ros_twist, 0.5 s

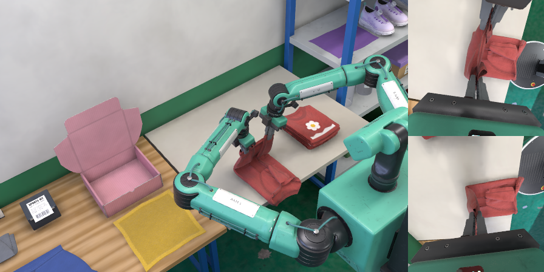R 617 -57 944, 7 19 -98, -100 -1 -8, 5. L 618 65 941, 7 -20 -98, -100 0 -8, 4. Base. Camera -405 834 2243, 63 -36 -69, -57 -82 -9

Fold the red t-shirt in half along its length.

right_twist: {linear: {x: 0.001, y: 0.000, z: -0.001}, angular: {x: 0.00, y: 0.00, z: 0.00}}
right_gripper: {position: 0.000}
left_twist: {linear: {x: 0.001, y: 0.000, z: -0.001}, angular: {x: 0.00, y: 0.00, z: 0.00}}
left_gripper: {position: 0.007}
cmd_vel: {linear: {x: -0.147, y: -0.005}, angular: {z: 0.000}}
